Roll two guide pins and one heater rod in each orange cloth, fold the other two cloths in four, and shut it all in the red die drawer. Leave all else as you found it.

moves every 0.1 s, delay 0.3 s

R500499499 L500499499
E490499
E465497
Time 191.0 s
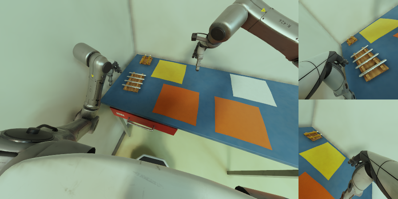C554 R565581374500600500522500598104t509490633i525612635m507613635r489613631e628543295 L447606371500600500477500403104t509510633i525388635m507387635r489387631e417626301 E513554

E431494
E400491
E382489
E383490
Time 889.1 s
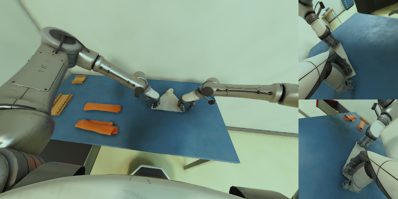C550 R565647350513599499402513512024t515531634i525570635m506570635r489571632e636554292 L504647357485599502402485511024t515469634i525429635m506430635r488429631e423539338 E506550

R499492499 L499494499
R499485499 L499486499
R499484500500502500500i500499500 L499485499500498500500i501500500
R499489499500505500500 L499489498500494499500i500501500
R499493499501511501500 L499493498500489499500
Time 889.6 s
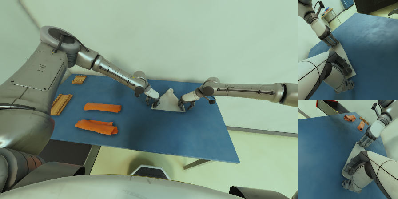C550 R565644349514599498402514512025t515531634i525572636m506570635r489571632e636553291 L504644357484599502402484511024t515469634i525428636m506430635r488429631e422537337 E506550

R499495500501515501500 L500495499501485499500
R498496500501517501500 L501497499501483498500e489507498
R497497500501517502500 L501498498501483498500
R497498501501517502500 L501498498500483498500
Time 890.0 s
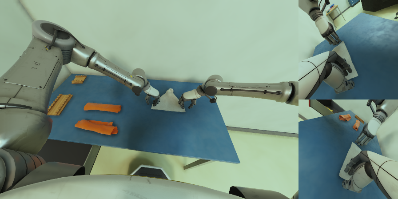C550 R565641350513599497404513523024t515531634i525571635m506570635r489571632e637551289 L504641357485599500401485499024t515469634i525429636m506430635r488429631e421534337 E506550

R497497501501517501500e503506495 L502497499501483498500
R496497501501517501500 L503498499501483498500
R496498500501517502500 L502498499501483498500
R497499500501517502500 L502499499501483498500
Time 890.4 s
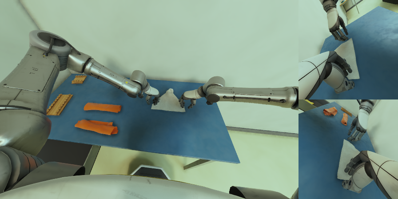C550 R564640350510599495412511547024t515531634i525571635m506570635r489571632e640552286 L505640357487599497404487475024t515469634i525429636m506430635r488429631e414540336 E506550

R497499500501517501500 L502499499501483498500
R497499501501517501500 L502499499501483498500
R497499501502517501500 L502499499501483498500
R497500500502516501500 L502500499501483498500
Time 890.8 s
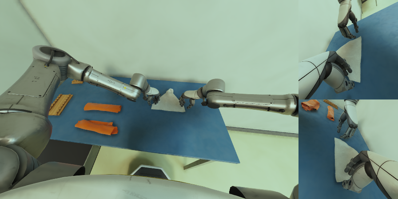C550 R563640351506600494427508567024t515531634i525571635m506570635r489571632e642557283 L507640357491599495413489451024t515469634i525429636m506430635r488429631e409550334 E506550

R498501500502516501500 L502500499502483499500
R498501500501517500500 L502501499502483499500
R497501500501517500500e495516502 L503501499502484499500e508513501
R497502500502517500500 L502502499501484499500
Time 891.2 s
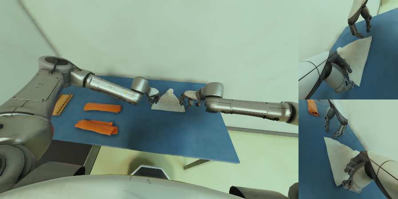C550 R562640352503600495445506584024t515531634i525571635m506570635r489571632e642564280 L508640357495600494429492430024t515469634i525429636m506430635r488429631e408559333 E506550

R497503500502517500500 L502502500501483499500
R497503500502517500500 L503503499502483499500
R498503501502517500500 L502504499502483500500
R497504500501516500500 L502504500502483500500e515512502
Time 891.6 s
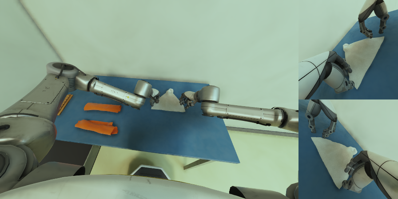C550 R561641352501600497472503596024t515531634i525571635m506570635r489571632e640574280 L510641357498600495451495413024t515469634i525429636m506430635r488429631e411567333 E506550

R497504500501516500500e490515507 L503504500502483499500e515511502
R498504500502517500500e489515507 L503504500502484499500
R497504500502516500500 L502504500501485499500
R498502500501510500500 L501502500501490500500
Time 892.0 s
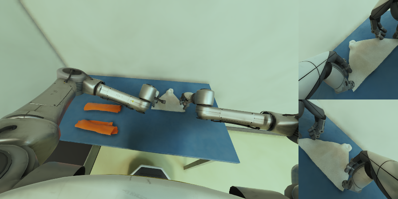C550 R560642353500600498493502600024t515531634i525571635m506570635r489571632e638579280 L511642358499600497471497404024t515469634i525429636m506430635r488429631e415571333 E506550

hold
hold
hold
R499503499501500499500 L501503501501500500500
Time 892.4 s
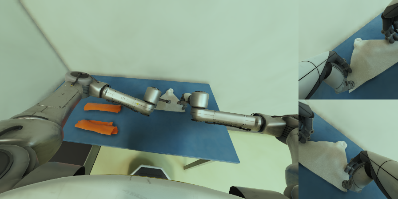C550 R560644354499600500512500599024t515531634i525571635m506570635r489571632e634585282 L512644358500600498489498401024t515469634i525429636m506430635r488429631e421576333 E506550

R499508499502500499500 L502507503502500500500
R500509499 L502508502
R500506499501499500500 L501506501501500499500
R499504499 L499505500501500499500
R499503499501500500500 L498504499
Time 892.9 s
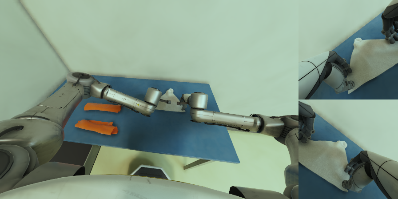C550 R560645354500600501512498599024t515531634i525571635m506570635r489571632e633587282 L512646359500600500489500401024t515469634i525429636m506430635r488429631e422577333 E506550

L499502499
Li500501500
hold
hold
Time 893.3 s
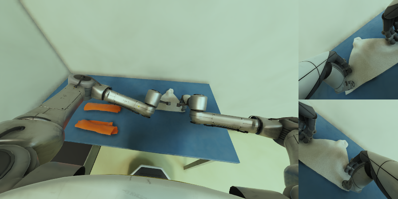C550 R560647354500600503511497599024t515531634i525571635m506570635r489571632e633588281 L513648359501600501489501401024t515469634i525429636m506430635r488429631e422579333 E506550

R500502500t500501500r500497500 L499502500t500499500i500501500r500503500
Rt501512497i499494498m500497499r500494500 Lt501489497i499507498m500502499r500507500
R500502501t502524492i499487496m500493498 L499502500t502477492i498513496m500506498
Rt504533486i498481493m500490496 L499502501t504467486i498519493m500509497
Rt502525489m500492497r500498500 Lt502475489
R499499500t501519491i498488496m500494498r500498500 L499499500t501480491i499512495m500505499r500501500
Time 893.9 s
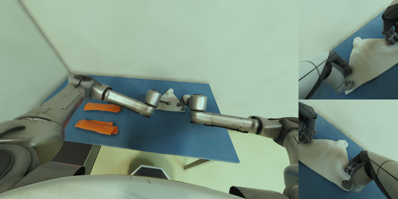C550 R560648354500600503511497599021t516533634i525570635m506570635r489569632e633588282 L513648360501600501489501401020t516467634i525431635m506431635r488432631e422579333 E506550

Rt501518491r500498500 Lt501480491i498513495r500502500
Rt501519490i499486495m499494498r500497500 Lt501480491i498514495m500504499r500503500
Rt501520491i499485495m499494499r500497500 Lt501480490i498516494m500505498r500503500
Rt501520490m500494498 Lt502479490i498517494m500506498r500503500
